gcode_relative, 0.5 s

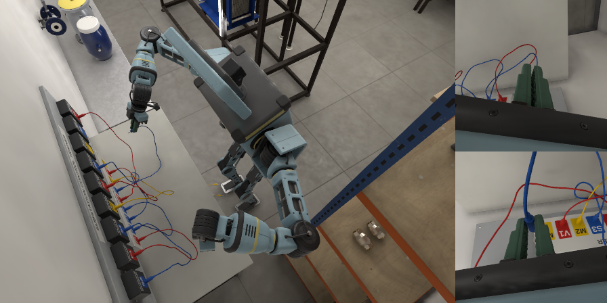R 477 -265 1033, 49 7 -87, -13 99 1, 12. L 427 381 1140, 6 -3 -100, 42 91 0, 3. Base. Camera 452 580 2128, -24 -41 -88, -86 51 -1

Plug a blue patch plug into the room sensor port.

T1 G91 G1 X88.7 Y-38.5 Z56.9 A-0.2 B0.2 C-6.2 S0.4
T2 G91 G1 X0.0 Y0.0 Z0.0 A0.0 B0.0 C0.0 S6.5
